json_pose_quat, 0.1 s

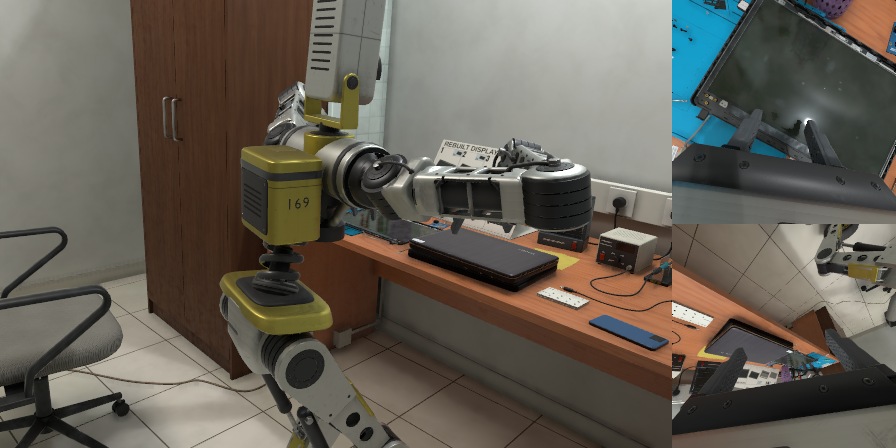R 327 -166 977, 17 55 -82, -96 30 0, 110. L 481 532 802, 37 27 -89, 52 -85 -4, 60. Base. Camera -523 -1016 1320, 48 83 -29, 87 -49 4
{"right": {"position": [0.327, -0.166, 0.977], "rotation": [0.240, -0.566, 0.768, 0.178], "gripper": 0.110}, "left": {"position": [0.481, 0.532, 0.802], "rotation": [0.081, -0.937, -0.257, -0.222], "gripper": 0.060}, "base": [0.000, 0.000, 0.000]}

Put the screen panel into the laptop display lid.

{"right": {"rotation": [0.240, -0.567, 0.768, 0.178]}, "left": {"position": [0.487, 0.535, 0.788], "rotation": [0.079, -0.937, -0.257, -0.224]}}
